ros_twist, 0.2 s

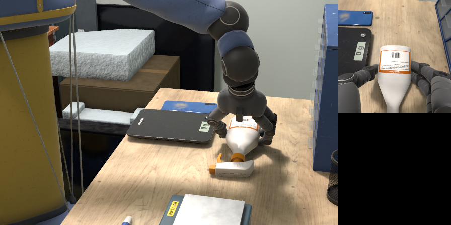R 878 319 934, -35 35 -87, 70 71 0, 73, tips 0 -49 176, 15 48 178, -15 46 178. Camera 1804 -438 1527, -79 46 -41, 51 86 -1

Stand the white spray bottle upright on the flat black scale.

twist: {linear: {x: -0.001, y: -0.003, z: 0.057}, angular: {x: 0.01, y: -0.24, z: 0.16}}
gripper: {position: 0.059}
thumb: {thumb_x: 0.000, thumb_y: 0.000, thumb_z: 0.000}
index: {index_x: 0.000, index_y: 0.000, index_z: 0.000}
middle: {middle_x: 0.000, middle_y: 0.000, middle_z: 0.000}
